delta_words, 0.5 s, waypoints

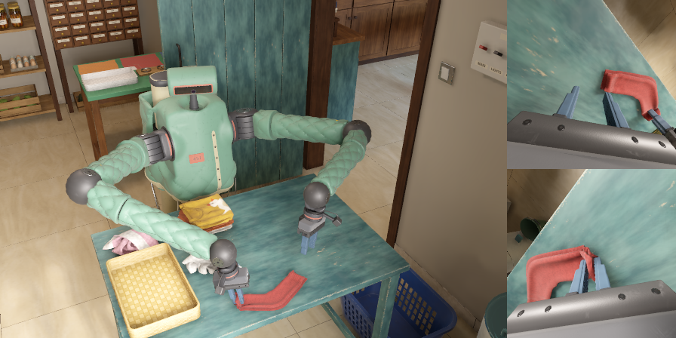R -60 1267 1182, 21 98 -1, -98 21 6, 13. L 182 1184 1345, -10 99 -14, -59 -17 -79, 44. Base. Camera 1282, 0 54 84, 100 1 0

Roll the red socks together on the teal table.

R right 6 down 2 tipaway 0 close 6 L right 0 B500500500
